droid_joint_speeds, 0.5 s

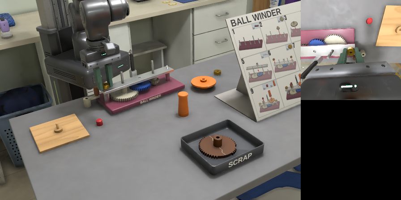R joints 27 35 94 0 51 168, 435 -268 80, 0 0 -100, -27 -96 0, 24. Torso joints 487. Camera 1176 -895 543, -58 65 -48, 77 63 -7

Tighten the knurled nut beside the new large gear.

[0.00, 0.00, 0.00, 0.00, 0.00, 0.00, 0.64, 0.000]
